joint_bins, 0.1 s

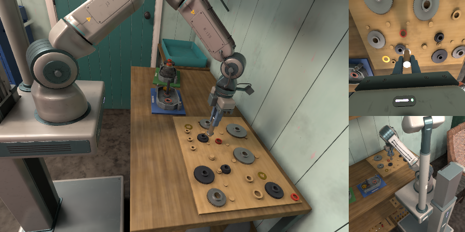R joints -24 46 -43 99 38 51 -34, 588 -52 914, 0 0 -100, -2 -100 0, 19. Torso joints 536. Base. Camera 262 -574 1341, 24 77 -59, 97 -19 15

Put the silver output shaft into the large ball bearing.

118 123 130 136 125 123 128 0 128 128 128 128
